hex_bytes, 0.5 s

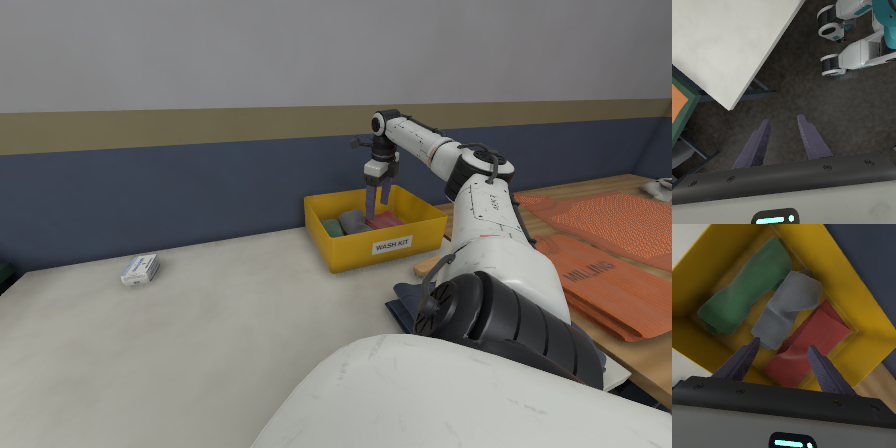R 130 334 721, 1 99 16, 56 -14 81, 88. L -398 239 -258, -10 98 15, 91 15 -40, 51. Base. Head -66 29. Camera 461, 0 48 88, 100 0 0

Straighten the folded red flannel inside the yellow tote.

7FD71187189976EC8E4538008008008008008009A6800800800800800
